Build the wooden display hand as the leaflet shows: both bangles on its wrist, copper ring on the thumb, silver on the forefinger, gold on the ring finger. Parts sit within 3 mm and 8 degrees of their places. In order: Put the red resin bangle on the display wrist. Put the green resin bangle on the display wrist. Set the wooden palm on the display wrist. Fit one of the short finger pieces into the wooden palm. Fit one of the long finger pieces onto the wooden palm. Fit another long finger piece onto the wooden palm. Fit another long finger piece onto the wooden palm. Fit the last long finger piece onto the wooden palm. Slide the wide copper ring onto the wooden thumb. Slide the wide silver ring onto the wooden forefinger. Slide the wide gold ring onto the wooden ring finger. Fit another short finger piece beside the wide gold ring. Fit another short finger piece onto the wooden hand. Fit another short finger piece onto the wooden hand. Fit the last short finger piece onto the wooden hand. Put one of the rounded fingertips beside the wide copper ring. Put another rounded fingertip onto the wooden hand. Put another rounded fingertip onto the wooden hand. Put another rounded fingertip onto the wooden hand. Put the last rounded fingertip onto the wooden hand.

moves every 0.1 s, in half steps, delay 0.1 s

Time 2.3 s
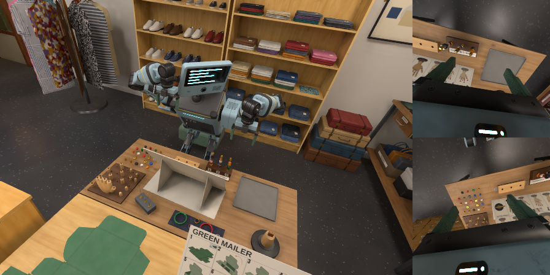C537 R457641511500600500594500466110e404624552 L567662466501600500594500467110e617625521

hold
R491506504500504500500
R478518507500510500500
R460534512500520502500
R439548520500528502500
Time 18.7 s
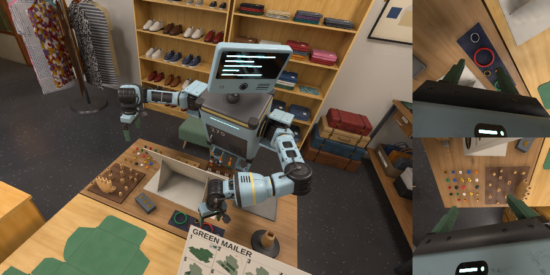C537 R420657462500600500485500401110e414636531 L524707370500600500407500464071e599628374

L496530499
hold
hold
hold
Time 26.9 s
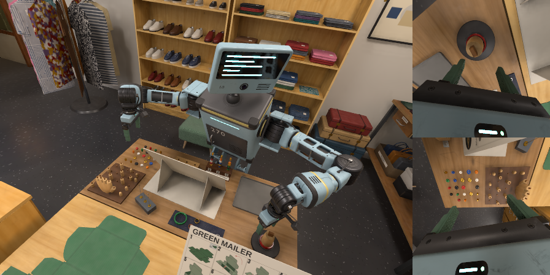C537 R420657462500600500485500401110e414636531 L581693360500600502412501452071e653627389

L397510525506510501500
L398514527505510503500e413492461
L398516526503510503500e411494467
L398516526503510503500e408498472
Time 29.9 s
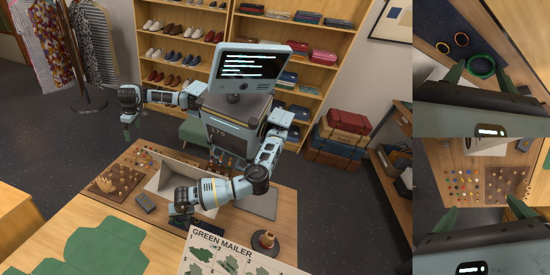C537 R420657462500600500485500401110e414636531 L492722383497598517402500481071e566644384

L500500500500500500460
L500500500500500500490
L500500500500500500490
L500500500500500500490
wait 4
L505480495500498500500
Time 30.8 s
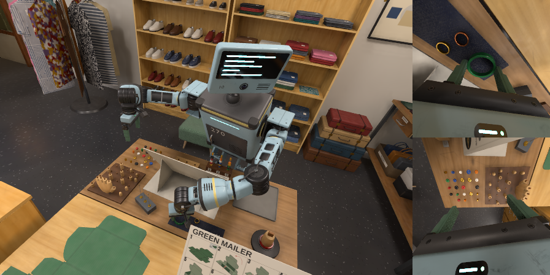C537 R420657462500600500485500401110e414636531 L492722383497598517402500481061e566644384

L517458490
L544446482500494500500e551456472
L572444477500492500500
L589448473500490500500
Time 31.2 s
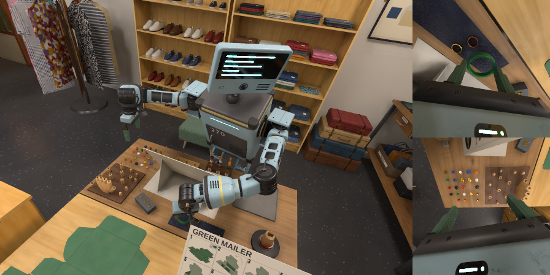C537 R420657462500600500485500401110e414636531 L498714380496599516403500478061e572639381

L598454473500490498500
L602462473500490498500e602468481
L604466473500490500500e606468488
L603468475500490500500e602474495
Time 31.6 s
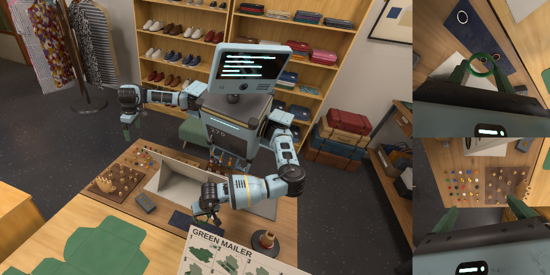C537 R420657462500600500485500401110e414636530 L519704374495599516405499470061e594631374

L605470475500490498500
L606470474500492498500
L606474474502492499500
L603474475502490500500e597488523
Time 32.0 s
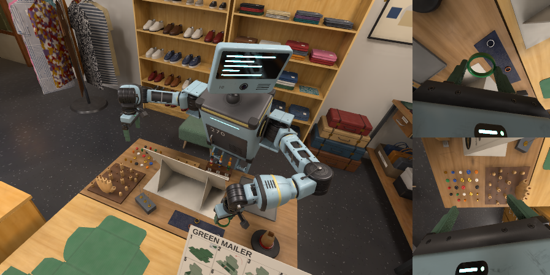C537 R420657462500600500485500401110e414636531 L542697369494599515407500464061e617627375

L603474475500490500500
L603474475500490498500
L606476474500490498500
L606476474500490500500
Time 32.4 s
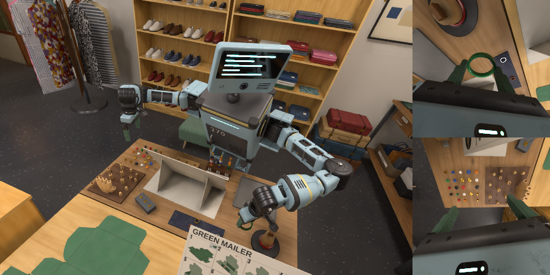C537 R420657462500600500485500401110e414636531 L565692364492598516410500456061e638626381

L605480475500490500500
L601488478500490498500
L587498481500492498500
L552522491
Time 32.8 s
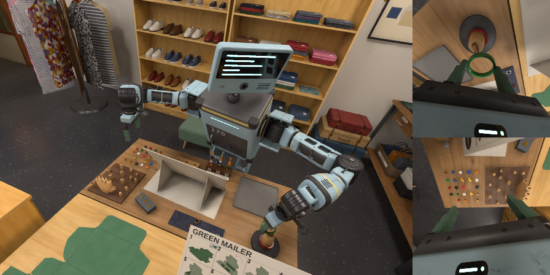C537 R420657462500600500485500401110e414636531 L587688359491598515414500450061e655628391

L516540502500498500500
L499530504
L496510501
hold
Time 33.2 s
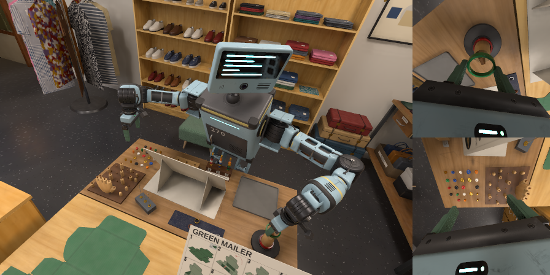C537 R420657462500600500485500401110e414636531 L591694358491598515414500449061e659631394

hold
hold
L498514500
L498532500502500499500e492498492
L498550500
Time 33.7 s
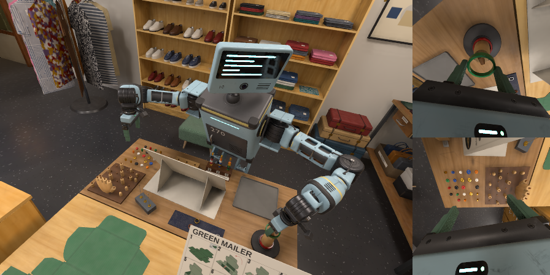C537 R420657462500600500485500401110e414636531 L591695358491598515414500449061e659631394

L498558500
L500558500
L500548498
L500540500
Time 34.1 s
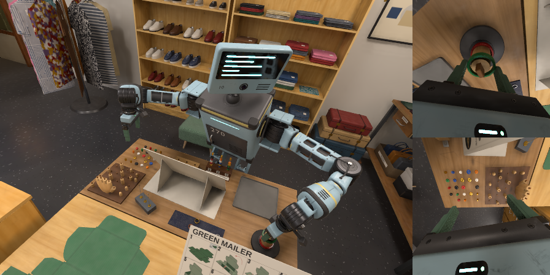C537 R420657462500600500485500401110e414636530 L591707358492598516414501449061e657632392

L500534500
L500526500
L500518500
hold
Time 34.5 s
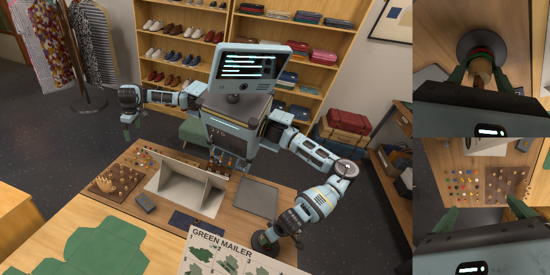C537 R420657462500600500485500401110e414636530 L591714358492598516414501449061e655634391

L500504500
hold
hold
L500500500
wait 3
L500500500500500500510
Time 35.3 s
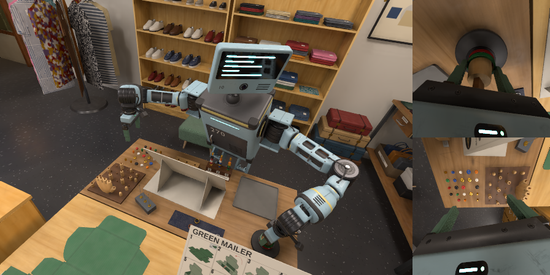C537 R420657462500600500485500401110e414636530 L591715358492598516414501449061e655635391

hold
hold
hold
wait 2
L503482497
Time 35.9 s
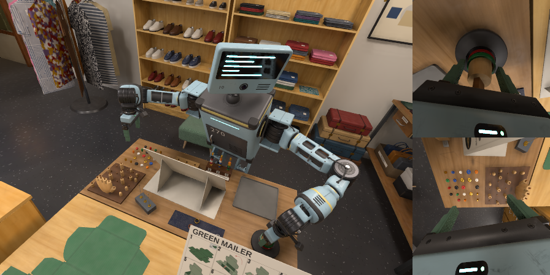C537 R420657462500600500485500401110e414636530 L591715358492598516414501449071e655635391

L504462493
L504444491
L506434491
L507424496497498497500
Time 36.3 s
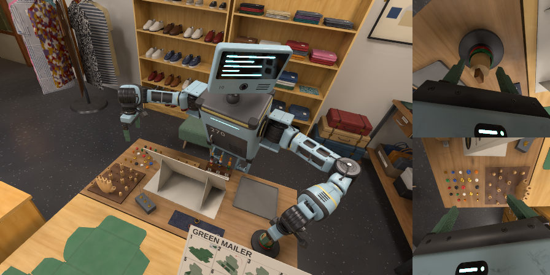C537 R420657462500600500485500401110e414636530 L592706357491598516414501449071e657633392

L507420506495496497500
L504416524491494494500
L503412538488492491500
L501410546486492490500
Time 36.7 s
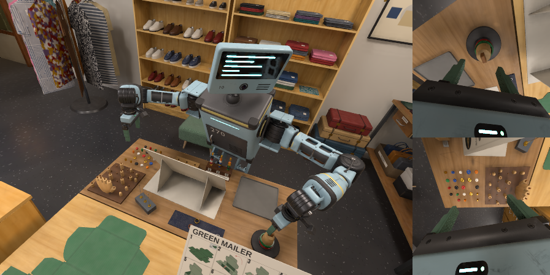C537 R420657462500600500485500401110e414636530 L593687360494599510416501446071e660630395

L501416546487492493500
L501436537491492494500e506482510
L501458527493494494500
L501478513
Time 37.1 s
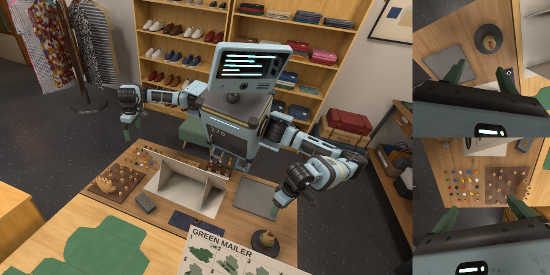C537 R420657462500600500485500401110e414636531 L593671368499600500420500441071e663627398

L499494504
hold
hold
hold
B500496501
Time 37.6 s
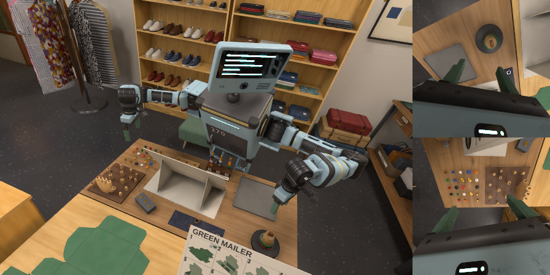C537 R420657462500600500485500401110e414636531 L593669369500600500420500440071e663626398

B501490504
B502484507
B503478509
B504472510
